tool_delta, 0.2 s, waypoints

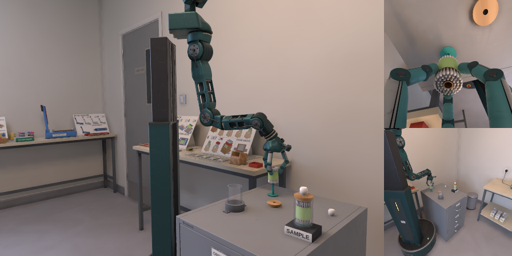R 373 305 1233, -1 100 1, -99 -1 10, 40, tips 0 -28 152, 24 14 152, -26 15 152. Base. Camera 422, 0 8 100, 100 2 0

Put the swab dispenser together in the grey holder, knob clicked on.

R501500536501501501486t500511495i485492493m514492494 B500500500
